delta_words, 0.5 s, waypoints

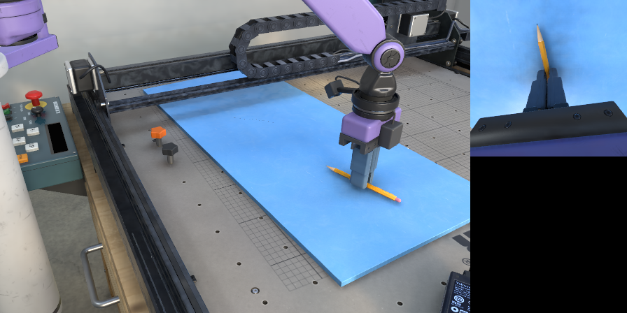R 212 411 617, 0 100 0, 73 0 68, 6. Camera 437, 0 51 86, 100 1 0

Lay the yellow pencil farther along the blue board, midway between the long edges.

R right 1 down 2 ccw 1 open 20
